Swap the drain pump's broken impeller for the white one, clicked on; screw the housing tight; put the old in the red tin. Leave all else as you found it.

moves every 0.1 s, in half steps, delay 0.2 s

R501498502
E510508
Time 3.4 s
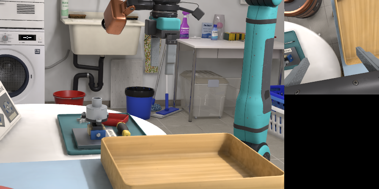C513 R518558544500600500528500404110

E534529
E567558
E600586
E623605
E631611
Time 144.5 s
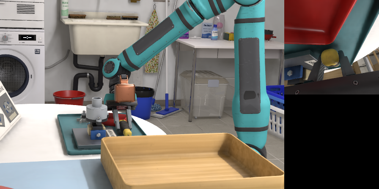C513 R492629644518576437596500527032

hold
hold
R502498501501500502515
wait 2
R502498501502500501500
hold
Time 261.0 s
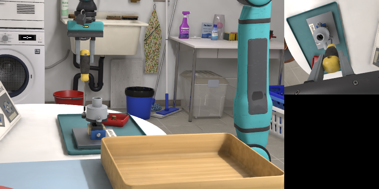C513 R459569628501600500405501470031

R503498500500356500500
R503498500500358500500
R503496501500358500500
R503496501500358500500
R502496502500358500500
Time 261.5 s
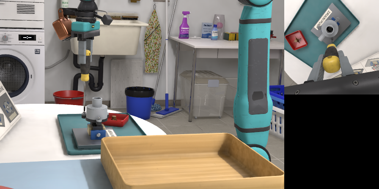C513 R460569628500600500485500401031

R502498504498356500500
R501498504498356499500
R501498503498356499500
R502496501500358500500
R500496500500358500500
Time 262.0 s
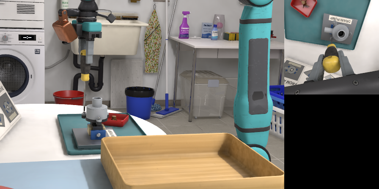C513 R460569628500600500569500428031

R500496500500358500500
R502498499500358500500
R498498500500356498500
R500498500500376498500
R502498501500420500500
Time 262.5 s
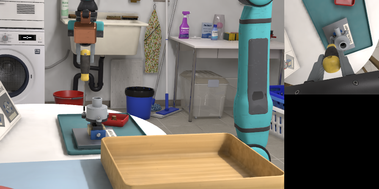C513 R459569628500600500598500520031

R502498501500462500500
hold
hold
hold
R503506500
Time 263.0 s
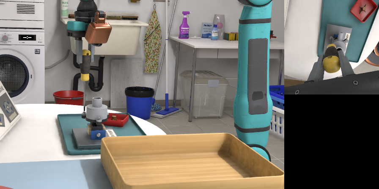C513 R459569629500600500579500561031

R503512500500506500500
R503512500500544500500
R504506501500588500500
R504504501500622500500
R504504500500638500500
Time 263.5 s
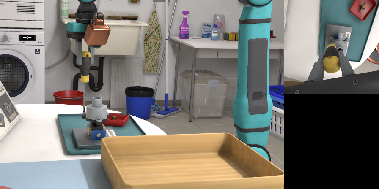C513 R459570628500600500585500552031

R504504499500642500500
R504504498500644500500
R504504500500644500500
R504504499500644500500
R499504498501644497500
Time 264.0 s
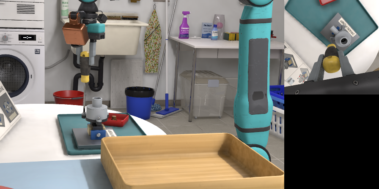C513 R460570628500600500592500460031

R502504496502644499500
R501504496501644498500
R503504499500644500500
R502504499500644500500
R502504498500644500500
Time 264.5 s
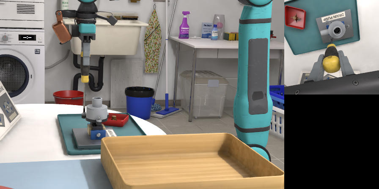C513 R459570628500600501515501401031

R502504498500646500500
R502504499500646500500
R498504501499644498500
R499504501499644499500
R499504502498644499500
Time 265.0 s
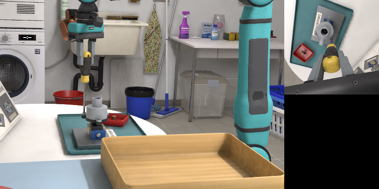C513 R459570628499600501423500436031

R502504501500644500500
R502504500500644500500
R502504500500644500500
R502504500500644500500
R499502503499642498500
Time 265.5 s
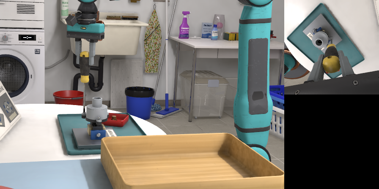C513 R459570628500600500405499531031

R500498503499608498500
R499490501
R503488499500490500500
R503488499500428500500
R504492498500384500500
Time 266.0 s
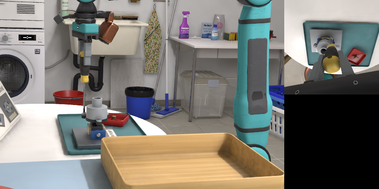C513 R459570628500600500450500587031

R504496498500366500500
R503498497500360500500
R502498499500358500500
R502496499500358500500
R502496500500358500500
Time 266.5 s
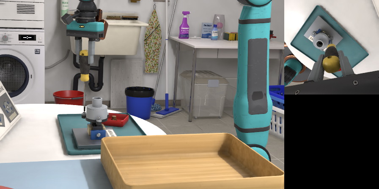C513 R459569628501600500403500525031

R508496500500358502500
R508498502500358502500
R504498500500356500500
R500498503498356499500
R500496503499356498500
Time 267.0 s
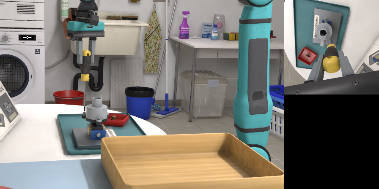C513 R460569628500600501427500432031

R500496504497358499500
R503496503498358501500
R504498500500358500500
R502498500500358500500
R502498499500358500500
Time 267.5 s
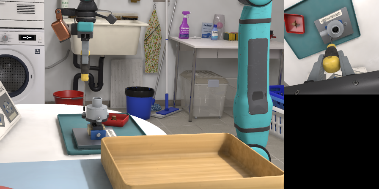C513 R459569628500600500519500402031

R501496503498356499500
R500496503498356499500
R503496500500356500500
R502498499500358500500
R502498499500358500500
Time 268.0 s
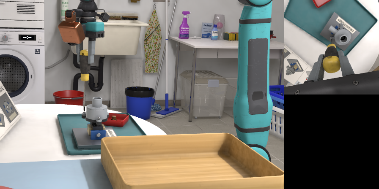C513 R459569628500600500597500474031

R498498500500358498500
R502504500500386500500
R502512501500428500500
R504514500500496500500
R502508501500560500500
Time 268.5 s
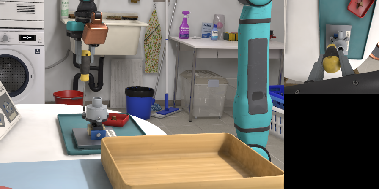C513 R459570628500600500581500558031

R503506500500608500500
R503506499500632500500
R504506500500640500500
R504506501500642500500
R504506500500642500500
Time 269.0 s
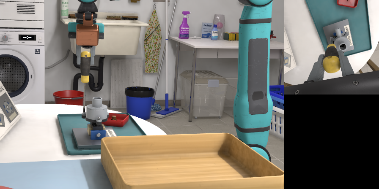C513 R459570628500600500600500498031

R500506500500642498500
R501506502499642498500
R502506496502642499500
R501506499501642499500
R502506497503642499500
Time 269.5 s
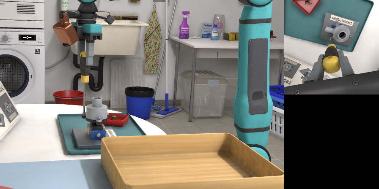C513 R459570628500600500553500415031

R503506499500644500500
R502506498500644500500
R502506500500644500500
R502506500500642500500
R502506499500642500500
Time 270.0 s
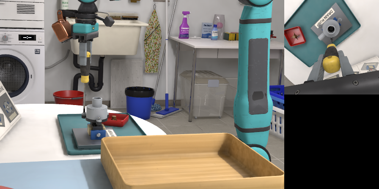C513 R459570628500600500458500409031

R502506499500642500500
R499506499500616497500
R498506499499576497500
R500506500
hold
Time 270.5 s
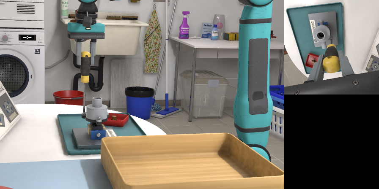C513 R459570628500600500405500468031

hold
hold
R502504499500502500500
R502502499500496500500
R504494499500490500500
R504484501498480500500
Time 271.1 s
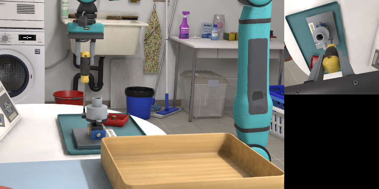C513 R459570628500600500403500476031

R504468499498460499500
R507454498498436499500
R510450491500406500500
R512450488500382500500
R514454485500368500500
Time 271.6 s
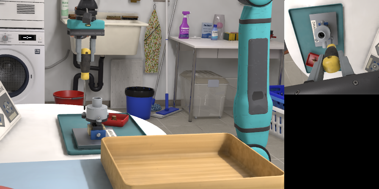C513 R460566627500600500413500452031

R518462484500362500500
R519468482500362500500
R521472484498360501500
R519474483498358500500
R519478483498356500500
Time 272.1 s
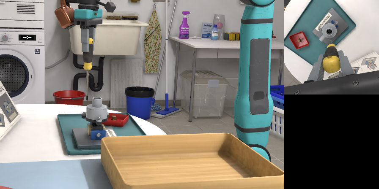C513 R462558625500600501477501403031

R520480479500358500500
R521484480500358500500
R520486480500358500500
R518490481499358499500
R517494482499360498500
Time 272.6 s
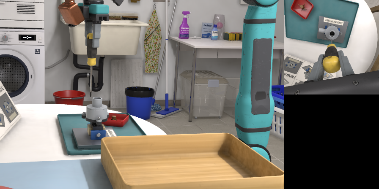C513 R466554620500600500577501436031

R516498481499362498500
R519502480500362500500
R518506478500362500500
R518512479500360500500
R517520479500360500500
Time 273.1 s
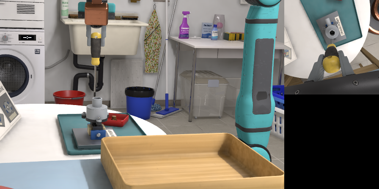C513 R469554616500600500596500529031

R517532482500362500500
R516542485500370500500
R511550488500392500500
R510550492500420500500
R505540495500452500500
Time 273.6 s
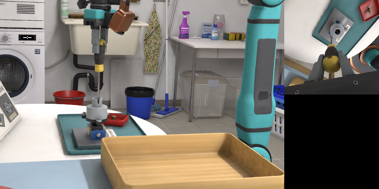C513 R472559613500600500539500592031

R504526499500476500500
R502512500500490500500
hold
hold
hold
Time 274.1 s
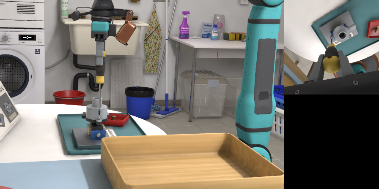C513 R473567612500600500502500600031

R502500502
R500504502
R500508502
R500510500
R502510500
R502508500500506500500
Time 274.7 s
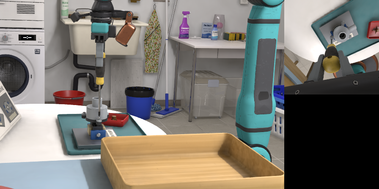C513 R473568612500600500502500600031

R502504502500546500500
R502504502500590500500
R502504502500626500500
R505504503500640500500
R503504503500646500500
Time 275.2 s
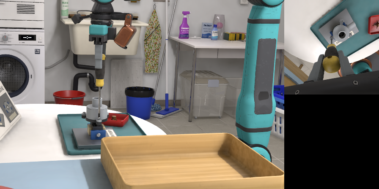C513 R473569612500600500530500595031

R504504502500648500500
R504504501500648500500
R502504501501648498500
R504504501500646500500
R504504501500648500500
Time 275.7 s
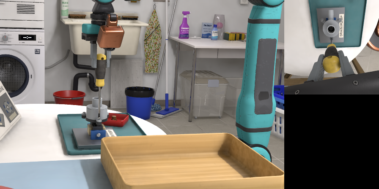C513 R473569612500600500594500534031

R504504502500648500500
R503504497502648499500
R503504496502646499500
R503504497502646499500
R503504500500648500500
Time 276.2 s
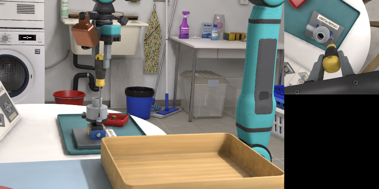C513 R473569612500600500570500429031

R503504499500648500500
R502504499500648500500
R500504500500648498500
R502504500500648500500
R502504499500648500500
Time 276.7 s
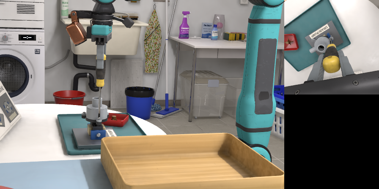C513 R474569611500600500485500401031

R501504497502646499500
R500504497501646499500
R497504501499648497500
R501502503498648499500
R500502500500648500500
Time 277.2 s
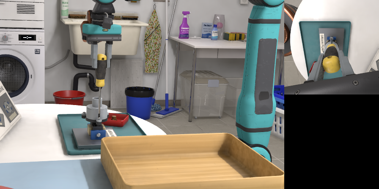C513 R473569611499600500407500462031

R502502502500648500500
R499502502500646498500
R499502503499614498500
R503502500500570500500
hold
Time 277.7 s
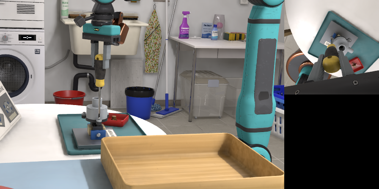C513 R473570611500600500421500561031

hold
hold
hold
R502496501
R499490502500492497500
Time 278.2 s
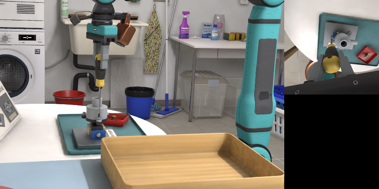C513 R473570611499600500443499582031

R499488502500454497500
R501490498501412498500
R503494500500378500500
R503496497500364500500
R504496502498360501500
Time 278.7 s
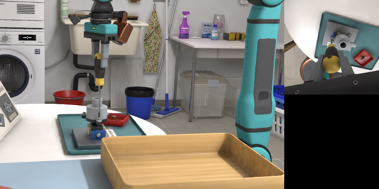C513 R473569611501600500427500569031

R504498499500358500500
R506498501500358502500
R506498500500358502500
R504496501500358500500
R504496502500356500500
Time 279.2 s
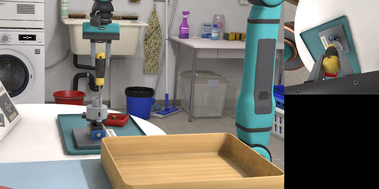C513 R473568611500600500403501478031

R502496501500356500500
R503498500500356500500
R505498504498358501500
R504498505498358501500
R503496506498358500500
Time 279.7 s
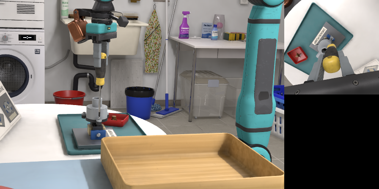C513 R473568611500600501468501405031

R502496502500358500500
R499498502500358500500
R498498499501356498500
R500498503500356500500
R501498502500356500500
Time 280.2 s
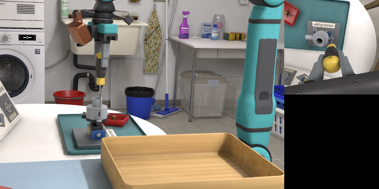C513 R474568612500600500563500422031

R503496501500358500500
R501496502500358500500
R496498500500358498500
R498498500500360498500
R498504499501394498500
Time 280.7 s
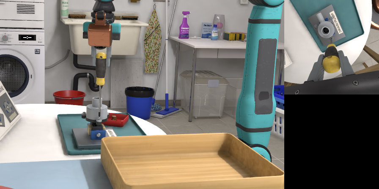C513 R473568612500600500598500522031

R502512501500440500500
R503512503500512500500
R503508503500572500500
R504506501500616500500
R502506501501636498500
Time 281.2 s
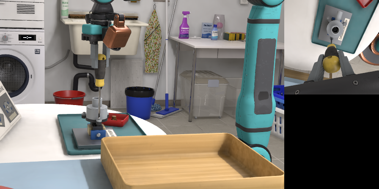C513 R473570612500600500576500565031

R505506498502642501500
R505506497502644501500
R504506498502646500500
R504506499500646500500
R504504499500646500500
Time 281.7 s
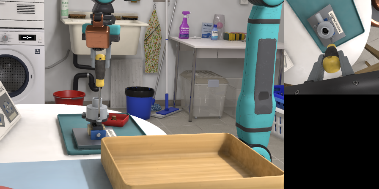C513 R473570612500600500599500487031

R504504500500644500500
R503504500500644500500
R503504500500644500500
R501504498501646498500
R500504500500646498500
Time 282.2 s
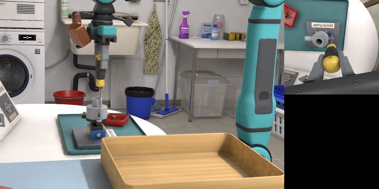C513 R474570611500600500541500409031

R500504500500646498500
R502504500500646500500
R503504501500646500500
R501504497502644499500
R500504497501644499500
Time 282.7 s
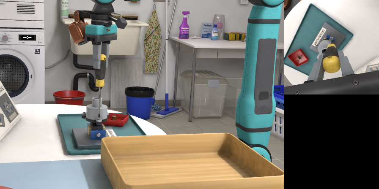C513 R473570611500600500444500417031

R499504497501644498500
R502504501500646500500
R500504500500646500500
R500504500500646500500
R499504502500644498500
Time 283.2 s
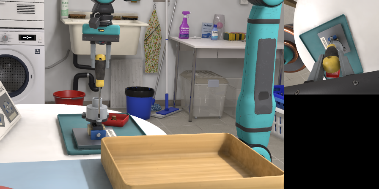C513 R473570611500600501400500503031

R501500502500616500500
R501492502500572500500
R503488500500506500500
R503488500500440500500
R502492501498392499500
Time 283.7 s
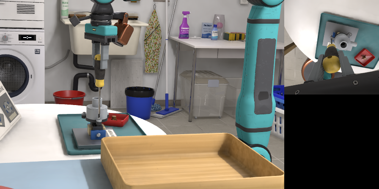C513 R473570611500600501439500579031

R504496498500368500500
R504498499500360500500
R504496503498358501500
R503496503498358501500
R502496500500358500500
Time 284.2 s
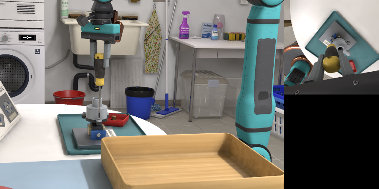C513 R473569611501600500403500526031

R506498501500358502500
R506498502499356502500
R504498500500356500500
R503496500500356500500
R503498500500358500500
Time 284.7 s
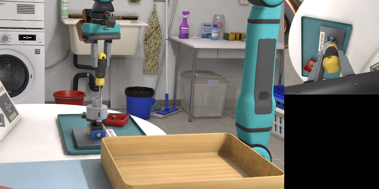C513 R473569611500600500427500432031

R504498505498358501500
R503498505498358500500
R502496502500358500500
R500496502500356500500
R499496502500356500500
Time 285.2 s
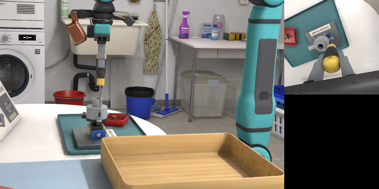C513 R474569612500600500519500402031

R499498504498356499500
R501498501500358500500
R501498502500358500500
R500498500500358500500
R498496500500358498500
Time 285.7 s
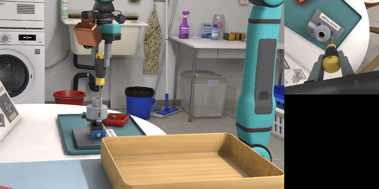C513 R473569612500600500594500465031

R498498500500358498500
R502498500500378500500
R502498501500420500500
R502496501500460500500
hold
